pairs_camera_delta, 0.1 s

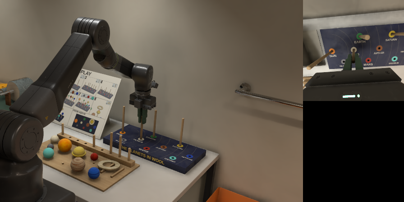R -41 86 1569, -3 91 40, 85 23 -47, 9. Base. Camera 731, 7 -94 -34

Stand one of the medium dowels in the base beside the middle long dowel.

position x=+0 y=+6 z=+2 grip=-9 | base forward=+0 left=+0 turn_left=+0.0
